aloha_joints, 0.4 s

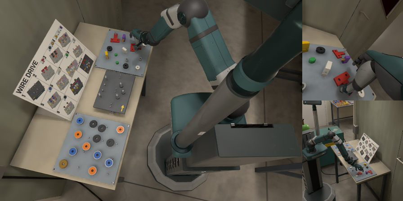R joints -34 53 101 -23 12, 581 375 909, 12 23 -97, 90 39 20, 51, tips 15 2 125, 15 92 126, 6 44 74. Torso joints 728. Base. Camera -196 330 1827, 39 -5 -92, -2 -100 5
[-0.589, 0.924, 1.761, -0.410, 0.214, 0.53, 0.015, 0.002, 0.125, 0.015, 0.092, 0.126, 0.006, 0.044, 0.074, 0.728, 0.000, 0.000, 0.000]

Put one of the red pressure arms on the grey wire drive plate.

[-0.598, 0.926, 1.761, -0.406, -0.062, 0.53, 0.015, 0.002, 0.125, 0.015, 0.092, 0.125, 0.006, 0.044, 0.074, 0.728, 0.000, 0.000, 0.000]
